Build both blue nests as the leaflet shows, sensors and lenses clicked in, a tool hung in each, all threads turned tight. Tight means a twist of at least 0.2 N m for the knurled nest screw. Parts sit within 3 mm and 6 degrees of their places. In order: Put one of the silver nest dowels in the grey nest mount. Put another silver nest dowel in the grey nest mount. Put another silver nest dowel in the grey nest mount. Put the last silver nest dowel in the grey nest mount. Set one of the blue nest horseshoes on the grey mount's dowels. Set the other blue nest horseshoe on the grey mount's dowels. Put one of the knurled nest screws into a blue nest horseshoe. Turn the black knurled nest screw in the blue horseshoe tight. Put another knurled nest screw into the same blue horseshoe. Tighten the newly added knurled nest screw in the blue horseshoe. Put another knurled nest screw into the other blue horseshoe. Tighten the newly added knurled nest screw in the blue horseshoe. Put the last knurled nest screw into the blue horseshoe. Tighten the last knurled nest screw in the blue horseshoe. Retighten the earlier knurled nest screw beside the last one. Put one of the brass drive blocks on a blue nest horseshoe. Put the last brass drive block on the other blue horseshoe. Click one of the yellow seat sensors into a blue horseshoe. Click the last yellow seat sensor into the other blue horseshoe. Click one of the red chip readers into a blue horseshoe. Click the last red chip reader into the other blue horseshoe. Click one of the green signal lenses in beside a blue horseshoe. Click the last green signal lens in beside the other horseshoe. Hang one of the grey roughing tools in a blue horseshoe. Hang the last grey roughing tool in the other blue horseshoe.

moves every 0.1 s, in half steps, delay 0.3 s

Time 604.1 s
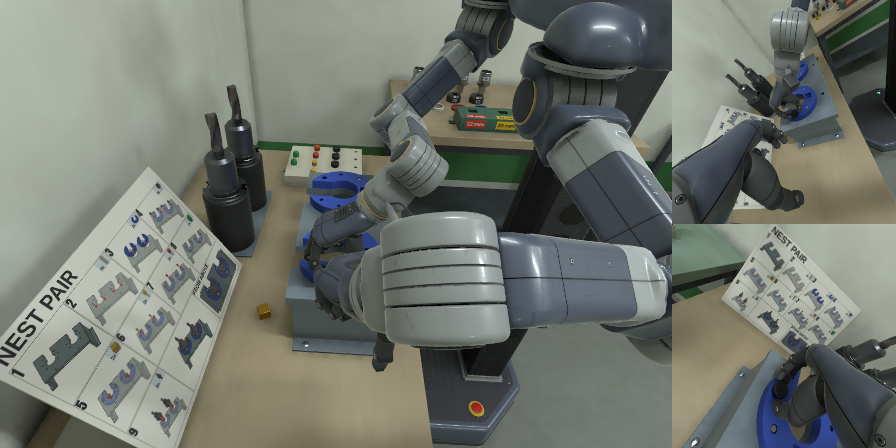C539 R502620366500600500400500503035t512521624i522570626m508571625r490542558l478541552e535585443 L511590316500600500530500404073t514497624i524410625m506409625r490460566l479461560e583566307

Rr500499505l501499504
Rr500500502l501499504
Rr500500502
hold
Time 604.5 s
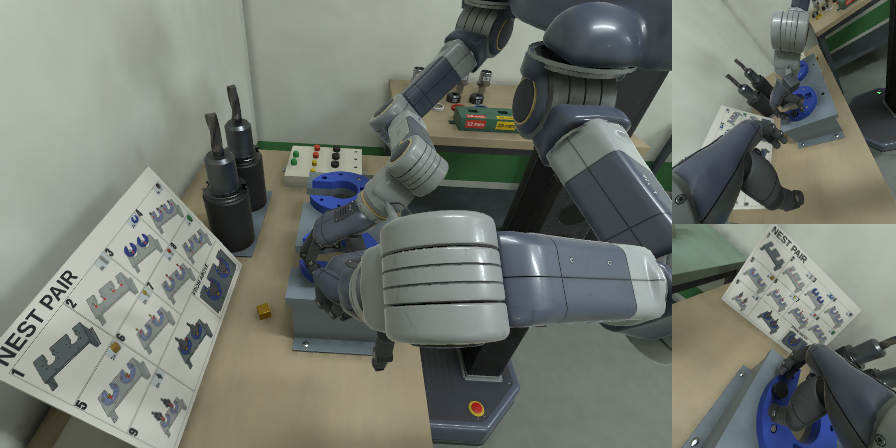C539 R502620366500600500400500503045t515517624i523576626m506577625r490541564l478540557e535585443 L510590316500600500530500404073t514497624i524410625m506409625r490460566l479461560e583566307

Rt500501500
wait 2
R503486503t500496500i501504499m500504500
R502472507500498500500
R502464530500486500500i500504500e478500529
R502466558500472500500e467518563
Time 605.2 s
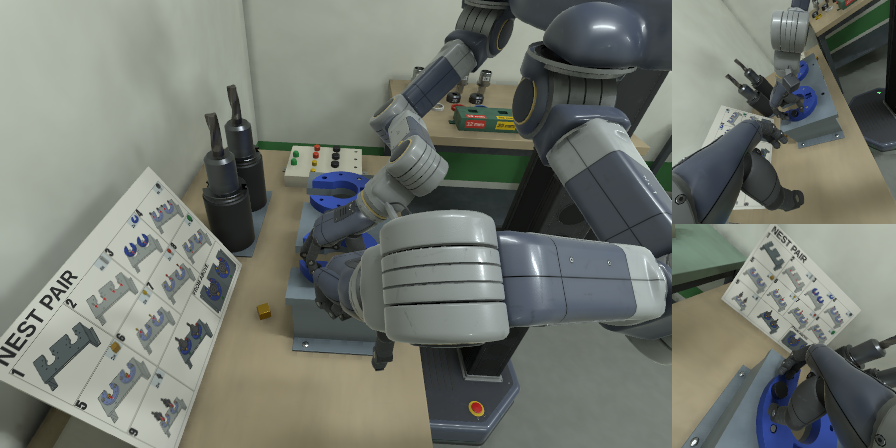C539 R502620366500600500400500503044t515517624i523576626m506576625r490540566l479539559e535585443 L510590316500600500530500404073t514497624i524410625m506409625r490460566l479461560e583566307

R502480585500464500500e472538592
R503494603500462500500e484550609
R503498609500460500500
R506500609501460499500
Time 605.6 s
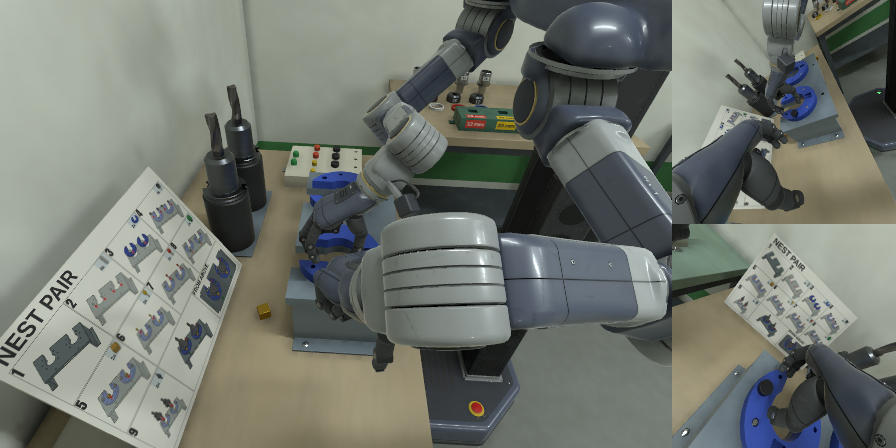C539 R502613375500600500401500488052t515513624i524581625m506580625r490540566l479539559e530589456 L511590316500600500530500404073t514497624i524410625m506409625r490460566l479461560e583566307

R505500607501460499500
R505500607501460499500e532534608
R505498607500460500500e540530603
R503498609500460500500e551528594
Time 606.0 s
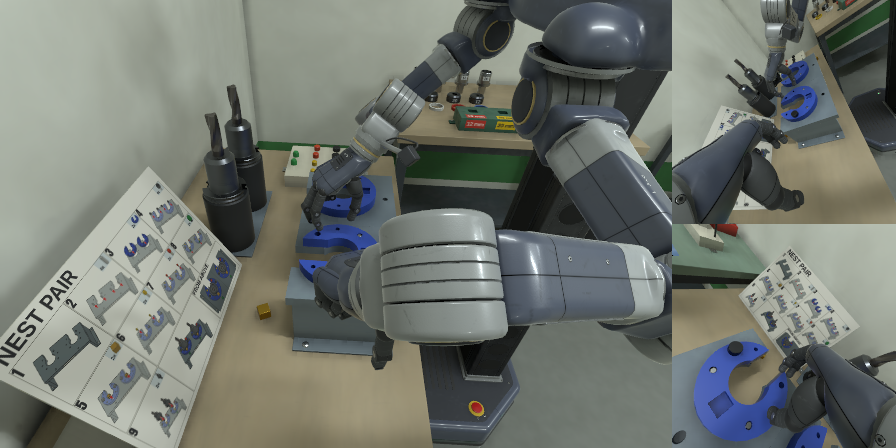C539 R502612396500600499407500462052t515513624i523581626m506580625r490540566l479539559e530598476 L510590316500600500530500404073t514497624i524410625m506409625r490460566l479461560e583566307

R502500607501460499500e558524581
R502500607503460500500e559518571
R503500609501460501500e558512564
R503500609501460499500
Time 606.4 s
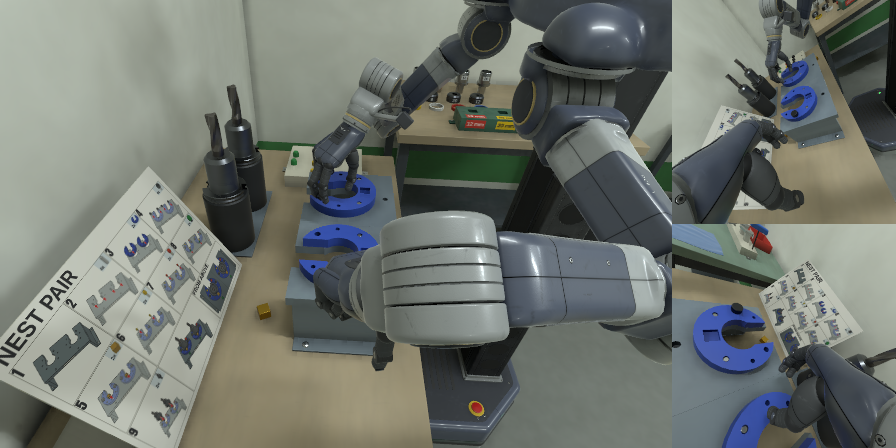C539 R503612422500600499426499433052t515513624i523581626m506580625r490540566l479539559e543607503 L510590316500600500530500404073t514497624i524410625m506409625r490460566l479461560e583566307

R503500609501460499500
R503500609501460499500
R502500610501460499500
R502500610501460499500
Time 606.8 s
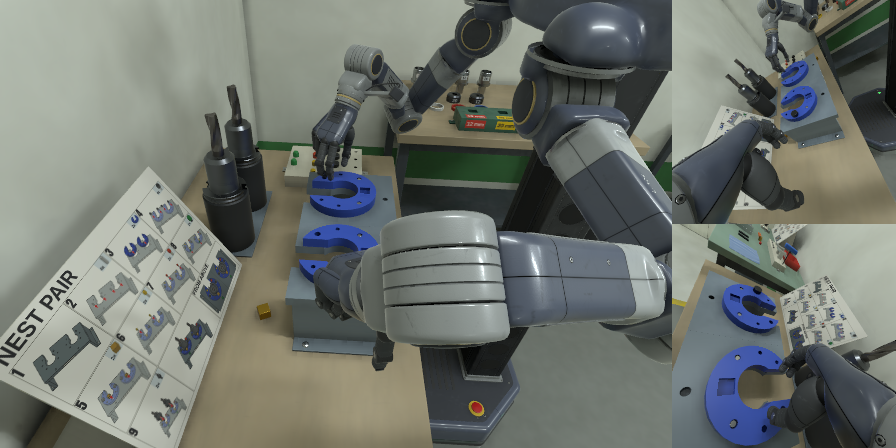C539 R503612446499600500450499414052t515513624i523581626m506580625r490540566l479539559e556609516 L511590316500600500530500404073t514497624i524410625m506409625r490460566l479461560e583566307

R502500610501460499500e511474546
R502502610501460499500e508456566
R502508610501458499500e510438579
R502516607501456499500e510428579
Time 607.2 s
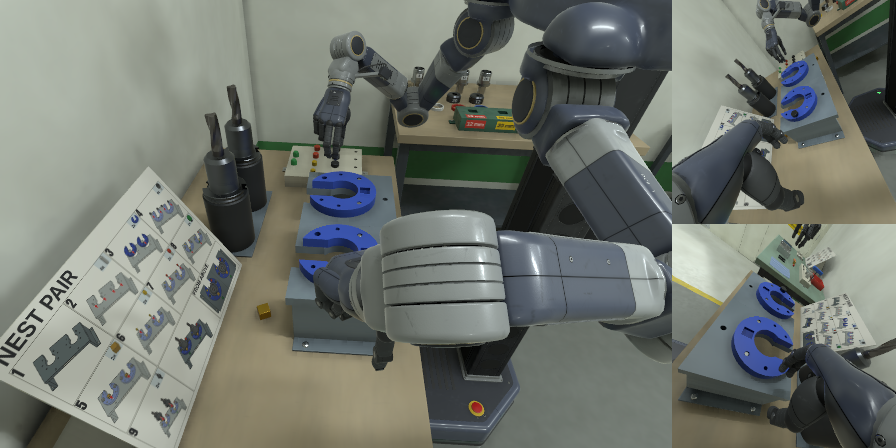C539 R504612469499600499478499402052t515513624i523581626m506580625r490540566l479539559e561606525 L510590316500600500530500404073t514497624i524410625m506409625r490460566l479461560e583566307

R502532599501452499500e505428569
R503550589500448500500e498432554
R504570571500446500500e489440537
R502586552501448501500e479466513
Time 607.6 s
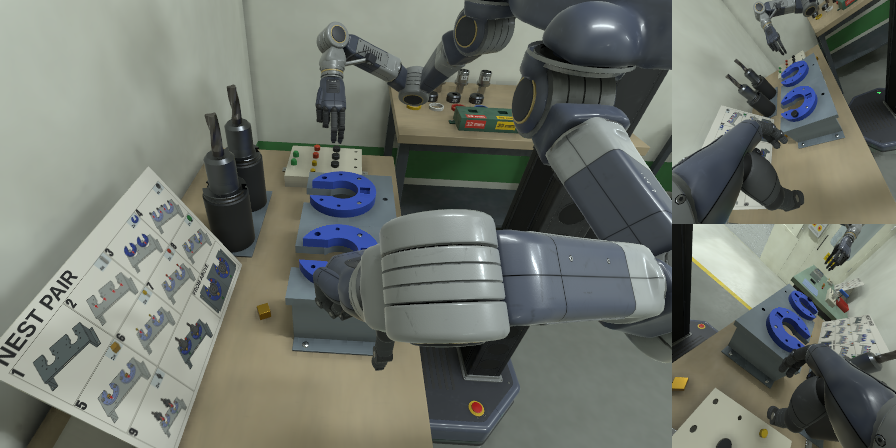C539 R503614490500600499507499400052t515513624i523581626m506580625r490540566l479539559e563596538 L510590316500600500530500404073t514497624i524410625m506409625r490460566l479461560e583566307

R501590531501454501500e472496492
R502584516501462501500e471510484
R502562507501478501500
R501536501501492501500
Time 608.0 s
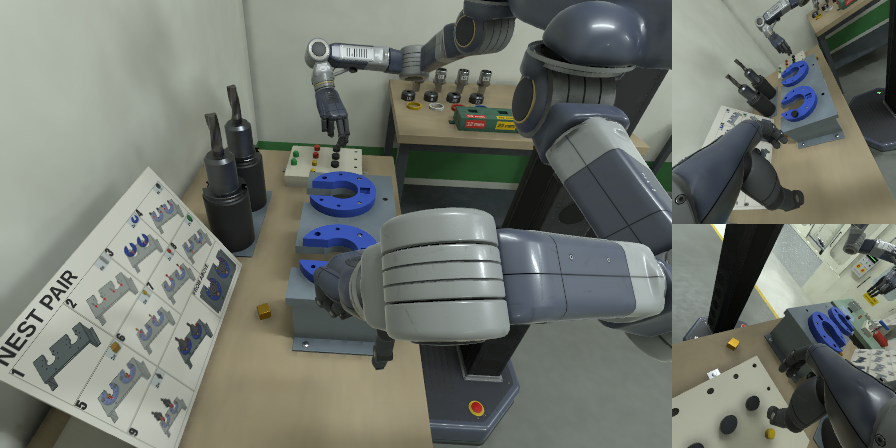C539 R504632507500600500549499413052t515513624i523581626m506580625r490540566l479539559e560584545 L510590316500600500530500404073t514497624i524410625m506409625r490460566l479461560e583566307

R503516500
R503504500
R501500501500500500500
hold
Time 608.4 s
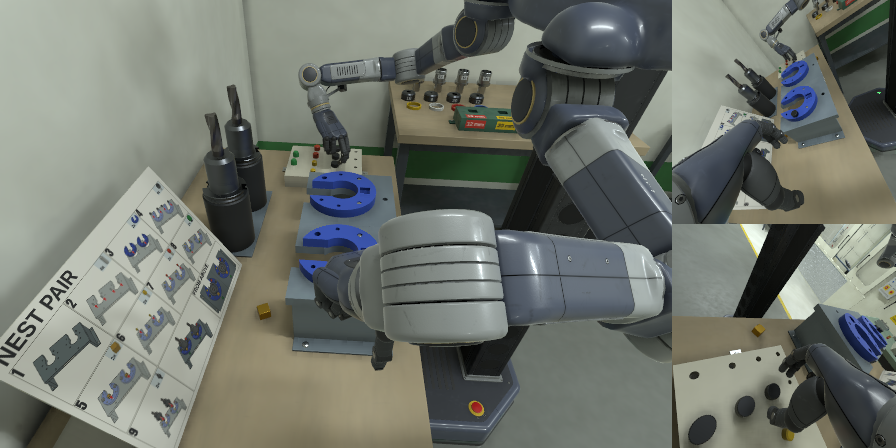C539 R504644508500600500561500421052t515513624i523581626m506580625r490540566l479539559e558586543 L510590316500600500530500404073t514497624i524410625m506409625r490460566l479461560e583566307

hold
hold
hold
R501508501t500506500i500495500m500495500
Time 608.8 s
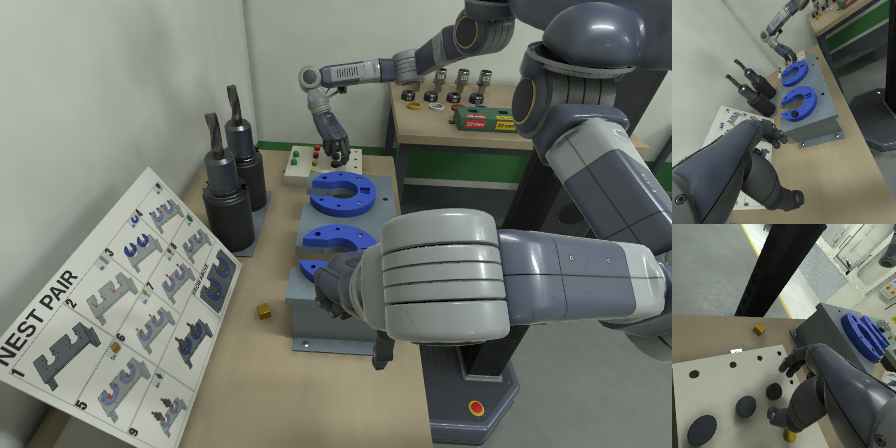C539 R504644508500600500561500421052t515513624i523581626m506580625r490540566l479539559e557586543 L510590316500600500530500404073t514497624i524410625m506409625r490460566l479461560e583566307

R501516501
R500518500i500495500
R500518500t500504500i500495500m500496500
Rt500503500i500494500m500496500
Rt500503500i500494500m500496500
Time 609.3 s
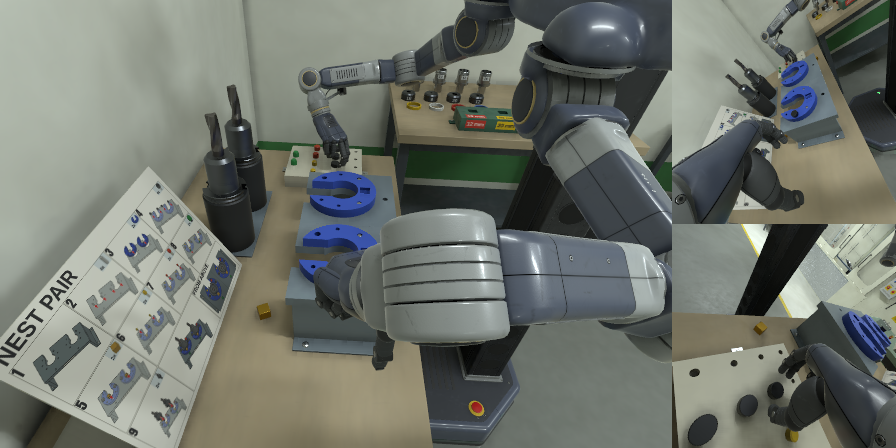C539 R504647508500600500561500421043t515518624i523576626m506576625r490540566l479539559e557587542 L511590316500600500530500404073t514497624i524410625m506409625r490460566l479461560e583566307

Rt500503500i500494500m500496500
R501500501t500503500i500494500m500496500
Rt500504500i500494500m500496500
Rt500504500i500494499m500496500
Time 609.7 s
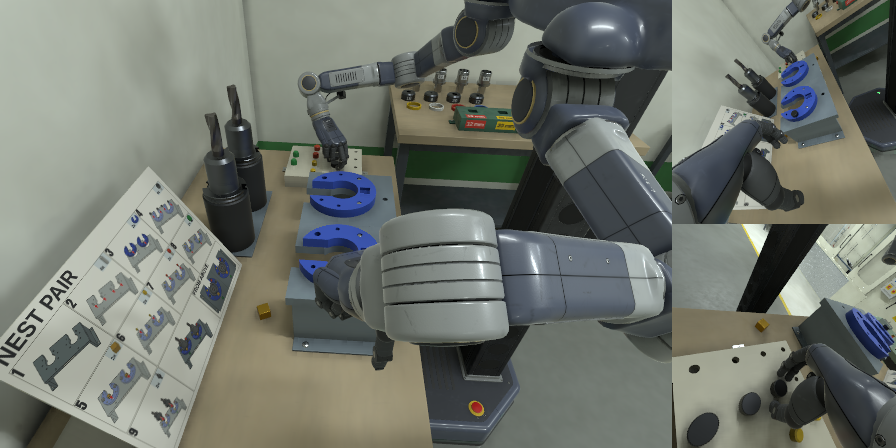C539 R503648508500600500561500421034t515521624i523570626m506572625r490540566l479539559e557588542 L510590316500600500530500404073t514497624i524410625m506409625r490460566l479461560e583566307

Rt500504500i500494499m500496500
Rt500504500i500499499m500496500
Rt500504500m500496500
Rt500499500m500496500
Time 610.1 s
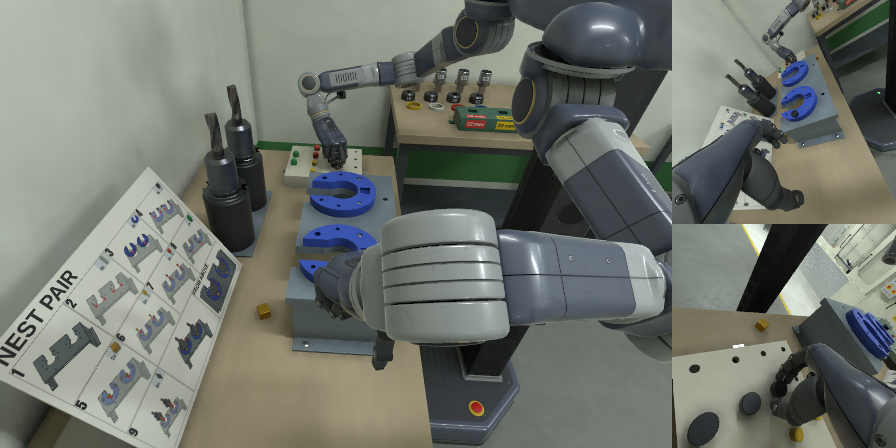C539 R503649508500600500561500421025t515526624i524564626m506567625r490540566l479539559e557588541 L510590316500600500530500404073t514497624i524410625m506409625r490460566l479461560e583566307

Ri500501500m500496500
Rt500505499i500498500m500499499
Rt501514497i499495499m500496498r500500497l500501498
Rt501513497l501500497
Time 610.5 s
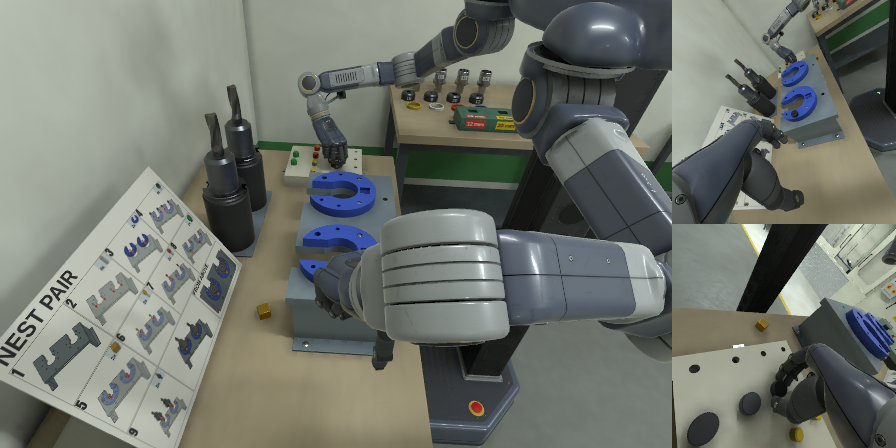C539 R503649508500600500561500421022t515527624i524564625m506563625r490540566l479539559e557588541 L510590316500600500530500404073t514497624i524410625m506409625r490460566l479461560e583566307

Rt501513497i499494499m500494498r500500497l501500497
Ri499493498m500493497r500500497l501500498
Rt501514496i499492498m500492497r500500497l500500498
R501500499l500500498
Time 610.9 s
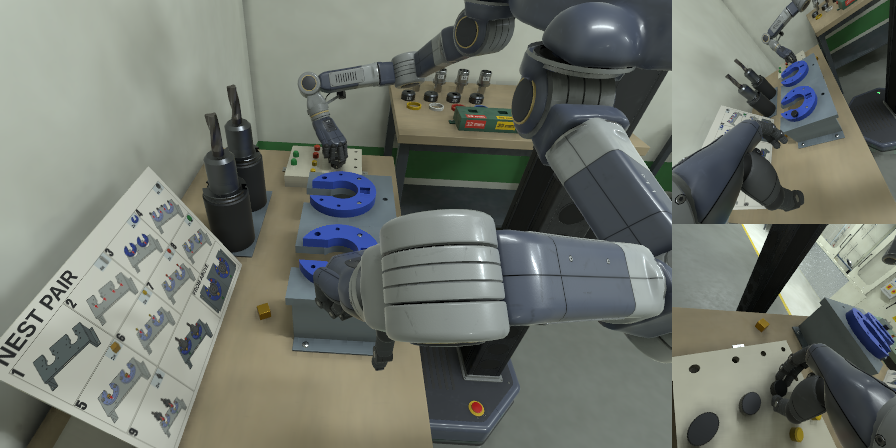C539 R503649508500600500561500421020t515529624i524564625m506563625r490540563l479539557e557588541 L510590316500600500530500404073t514497624i524410625m506409625r490460566l479461560e583566307

Rt502515496r500500497l500500498
Rl500501498
Rt502516495r500501497l500501498
Ri499492497m499492497l500501498
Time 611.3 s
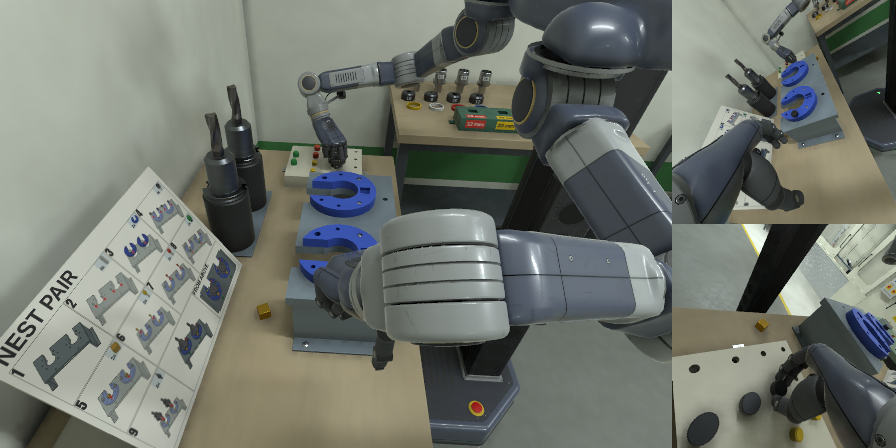C539 R503649508500600500561500421019t515529624i524563625m507562625r490540560l479539555e557588541 L511590316500600500530500404073t514497624i524410625m506409625r490460566l479461560e583566307

R503492500t502517495
R503480500i498491497r500501499l500501499
R501458501t502517495l500501499
R501434501t502518495m500491497r499501499e497470517
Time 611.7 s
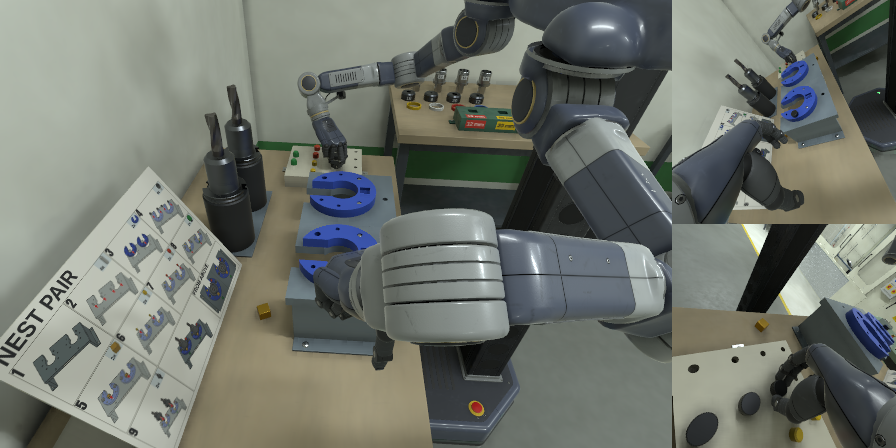C539 R503649508500600500561500421019t515529624i524563625m506562625r490541557l479540552e557588541 L510590316500600500530500404073t514497624i524410625m506409625r490460566l479461560e583566307

R503414494t502519494i499490497m500491496r499501499e492448528
R503404486e486432531
R501404473r500501499e482434524
R502410458e478438515
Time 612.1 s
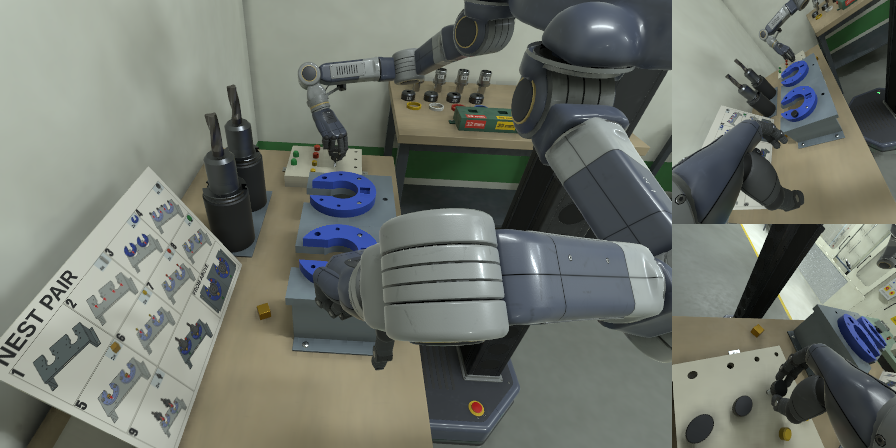C539 R503637508500600500561500420019t515529624i523563625m506562625r490542556l478541551e557581545 L510590316500600500530500404073t514497624i524410625m506409625r490460566l479461560e583566307

R503422439e472444506
R501436424e465464494
R501454412e459484482
R501470404e453494474
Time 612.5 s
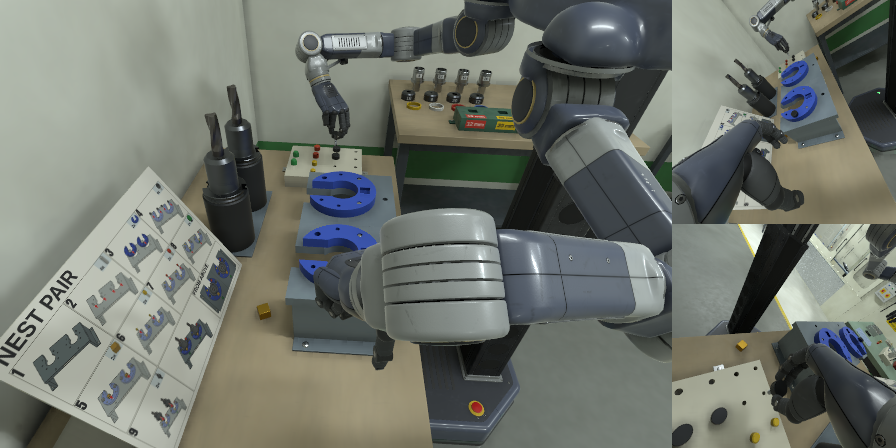C539 R503617500500600500561500421018t515529624i524563625m506562625r490543556l478541551e552567549 L510590316500600500530500404073t514497624i524410625m506409625r490460566l479461560e583566307

R502482400e450498468
R502492400e448502461
R502498400e447500457
R502500400e448516447
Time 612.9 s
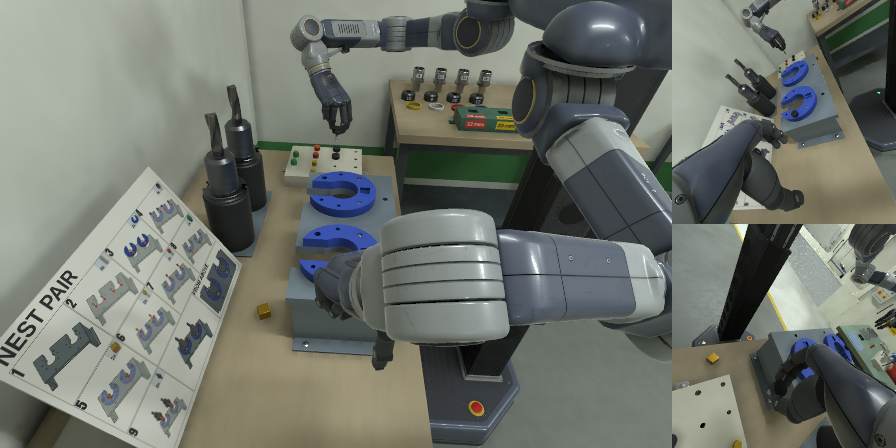C539 R503608480500600501561500421018t515529624i524563625m506562625r490543556l478541551e542565544 L510590316500600500530500404073t514497624i524410625m506409625r490460566l479461560e583566307

R502498400e449516443
R502498400e449504440
R502500400e451500436
R502500400e453500430
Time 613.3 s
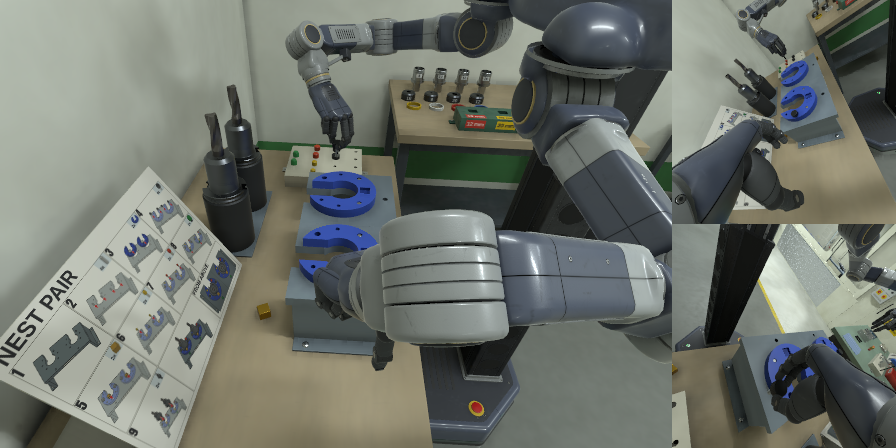C539 R504607457500600501561500421018t515529624i524563625m506562625r490543556l478541551e530566532 L510590316500600500530500404073t514497624i524410625m506409625r490460566l479461560e583566307

R502498400e456494427
R504498401e460492423
R504498401e466492420
R502498400e470490416
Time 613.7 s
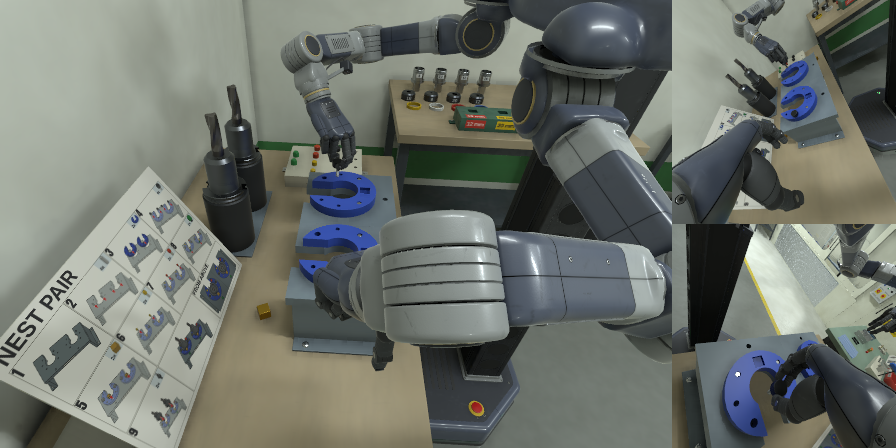C539 R504607434501600501561500421018t515529624i524563625m506562625r490543556l478541551e519565517 L510590316500600500530500404073t514497624i524410625m506409625r490460566l479461560e583566307

R501500404e477492417
R501502412e484494421
R503508436
R504516470
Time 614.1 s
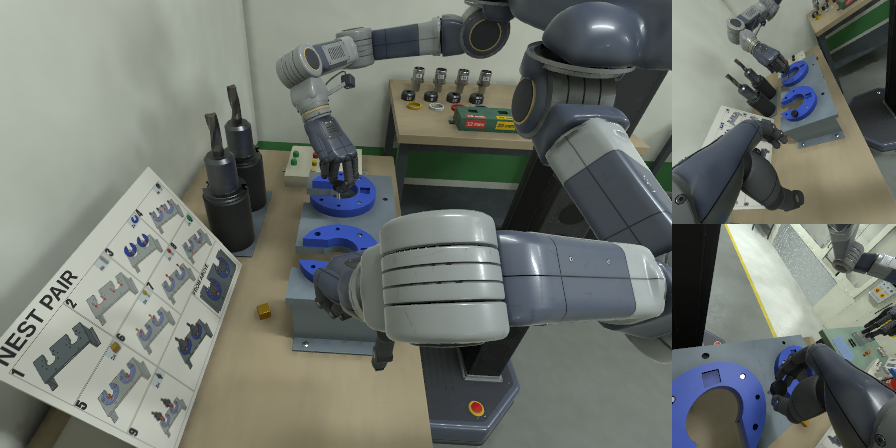C539 R504607411501600501561500421018t515529624i524563625m506562625r490543556l478541551e513563498 L510590316500600500530500404073t514497624i524410625m506409625r490460566l479461560e583566307

R503516494
R503508503
hold
hold
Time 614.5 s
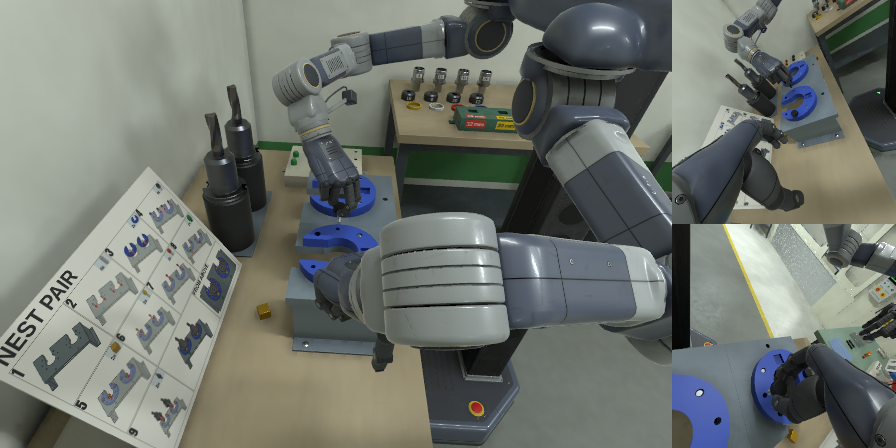C539 R504610399500600501561500421018t515529624i524563625m506562625r490543556l478541551e512564489 L510590316500600500530500404073t514497624i524410625m506409625r490460566l479461560e583566307

R501498501
hold
hold
hold
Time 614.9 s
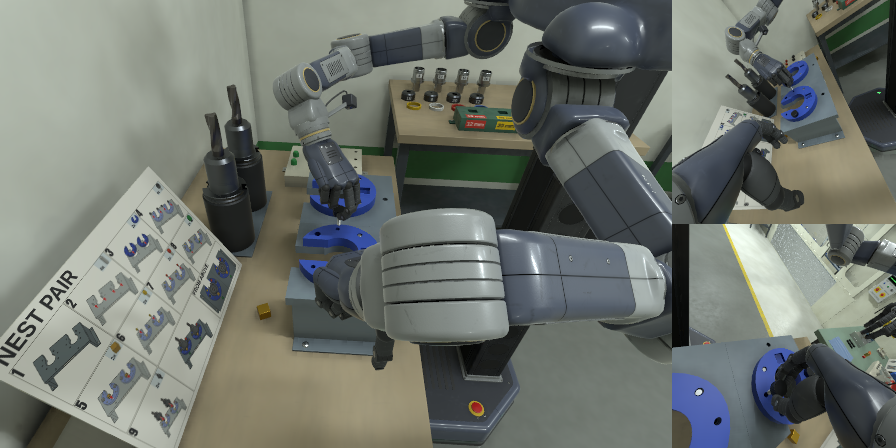C539 R504611399500600500561500421018t515529624i524563625m506562625r490543556l478541551e512564489 L510590316500600500530500404073t514497624i524410625m506409625r490460566l479461560e583566307

hold
hold
R503498503
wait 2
R500504503
R500512503
R500514503
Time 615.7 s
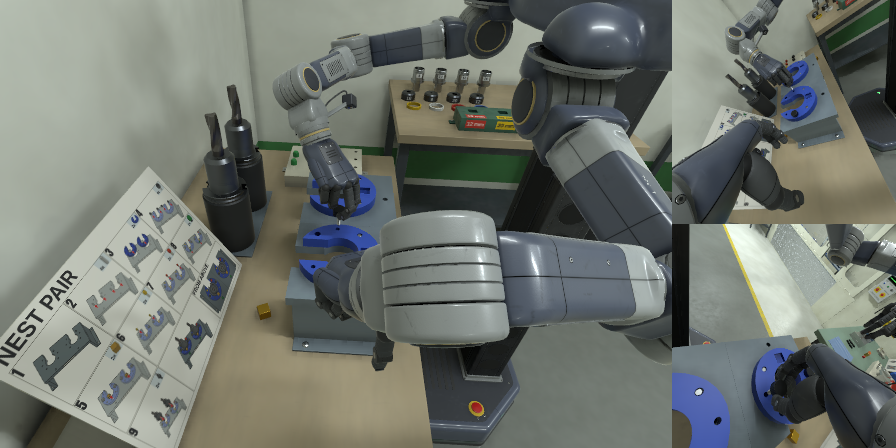C539 R504611399500600500561500421018t515529624i524563625m506562625r490543556l478541551e512564490 L510590316500600500530500404073t514497624i524410625m506409625r490460566l479461560e583566307

R501512501
R503510503
R503510503
hold
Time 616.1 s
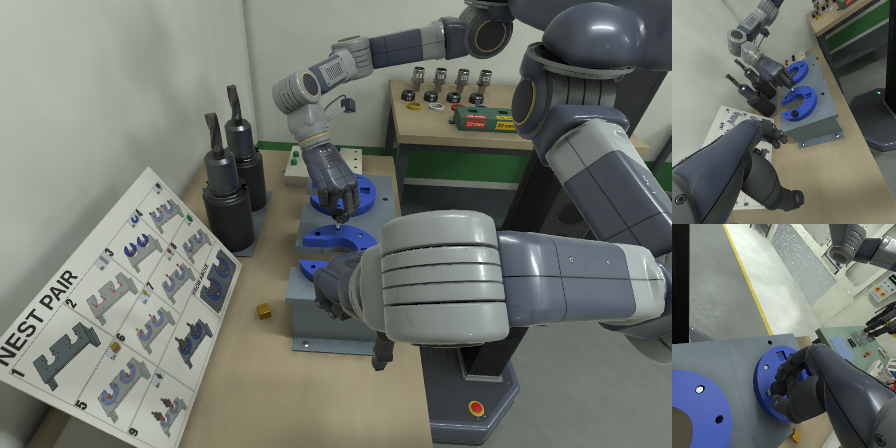C539 R504614399500600500561500421018t515529624i524563625m506562625r490543556l478541551e512566489 L510590316500600500530500404073t514497624i524410625m506409625r490460566l479461560e583566307

hold
hold
R501508501
R501516501
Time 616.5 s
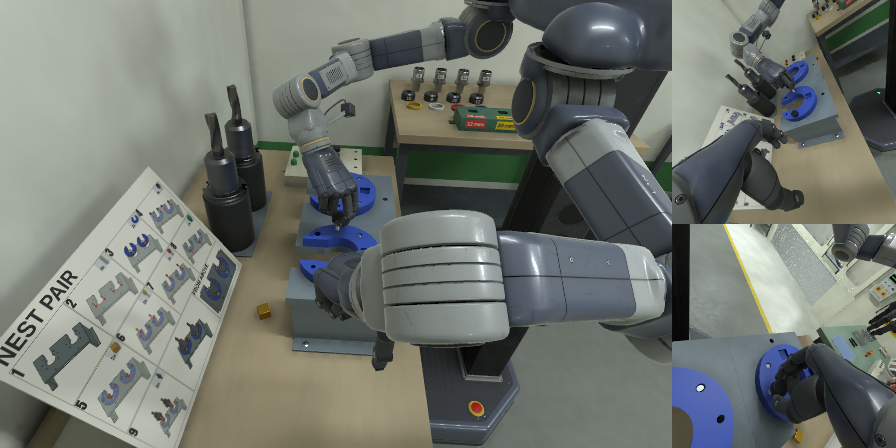C539 R504615399500600500561500421018t515529624i524563625m506562625r490543556l478541551e513567490 L510590316500600500530500404073t514497624i524410625m506409625r490460566l479461560e583566307

R504518501
R504516501500502500500
R503510503500514500500e502500513
R503502503499530501500
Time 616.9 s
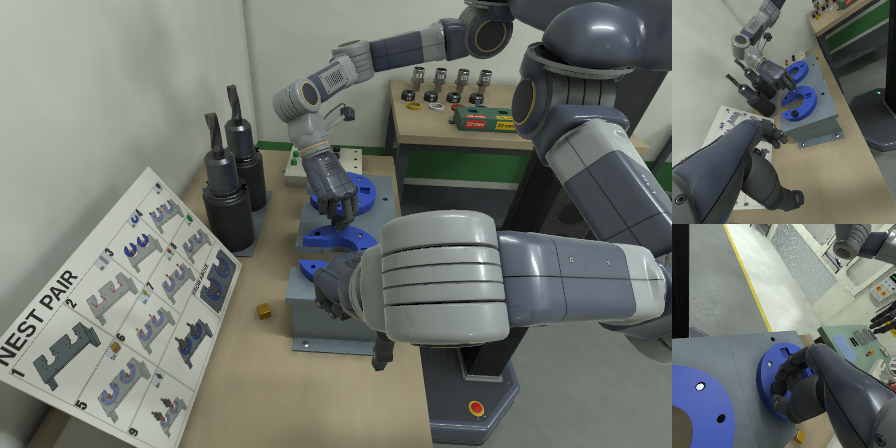C539 R504618399500600500561500420018t515529624i524563625m506562625r490543556l478541551e513569489 L510590316500600500530500404073t514497624i524410625m506409625r490460566l479461560e583566307

R503500503499548501500t503520493m499492497
R501502501500562500500
R501502501500566500500e504488540
R501500501500568500500
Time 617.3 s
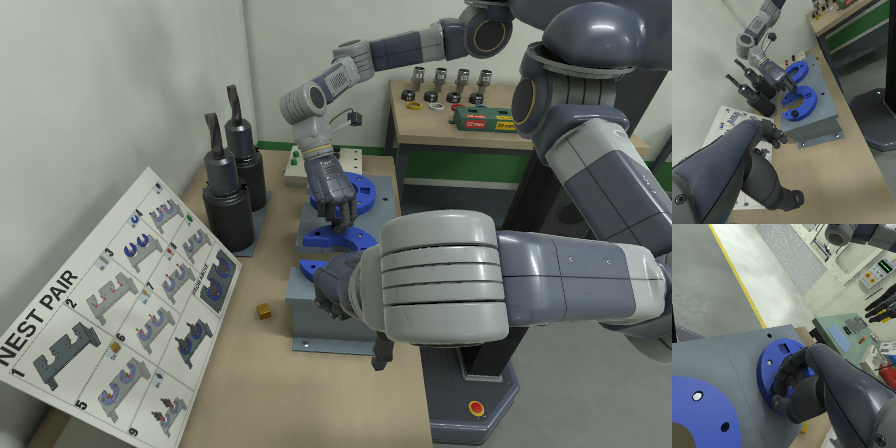C539 R504619399500600500542500409018t514529624i524562625m506562625r490543556l478541551e514569495 L510590316500600500530500404073t514497624i524410625m506409625r490460566l479461560e583566307

R501502501500568500500
R501502501500566500500
R501502501500554500500e497488500
R501502501500538500500
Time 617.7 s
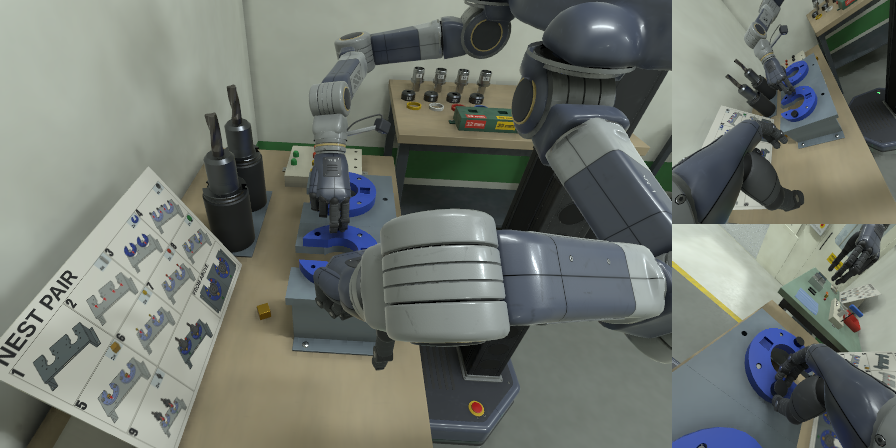C539 R504620399500600500491500400018t514529624i524562625m505562625r490543556l478541551e514566502 L511590316500600500530500404073t514497624i524410625m506409625r490460566l479461560e583566307

R501502501501520501500
R501502501501508501500
Rt505520494i498490497
hold
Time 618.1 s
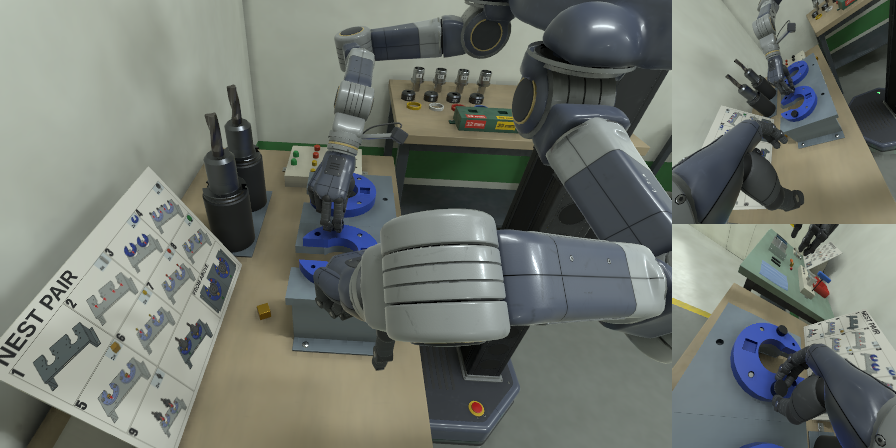C539 R504620399500600500463500407018t514529624i524562625m505562625r490543556l478541551e514564503 L511590316500600500530500404073t514497624i524410625m506409625r490460566l479461560e583566307

Rt504515496i498493498m500494498
Rt501505499i499498500m500498500
Rt499499500i500501500m500501500
Rt499498500i500502500m500502500
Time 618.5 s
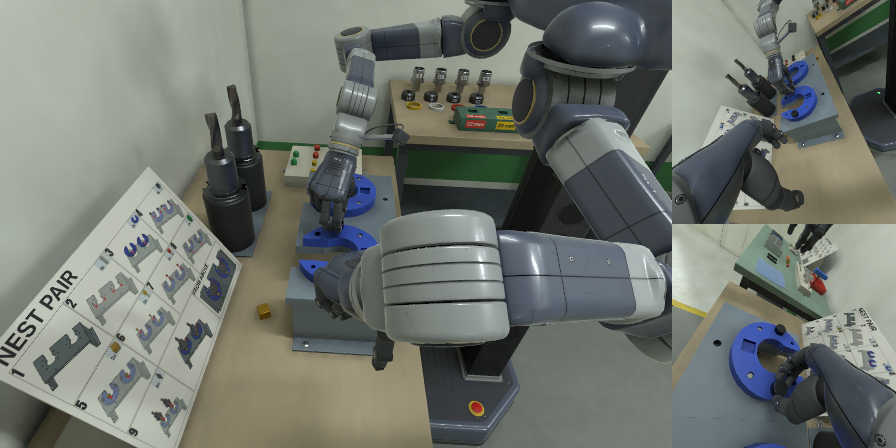C539 R504620399500600500461500408018t515529624i524562625m505562625r490543556l478541551e514564502 L510590316500600500530500404073t514497624i524410625m506409625r490460566l479461560e583566307

Rt500497500i500503500m500504500
Rt500497500i500504500m500505500
Rt501495500i500506500m500507500r500498504l500499504
Rt501497500m501505500r500499504l500499503
Rr500498507l501498506
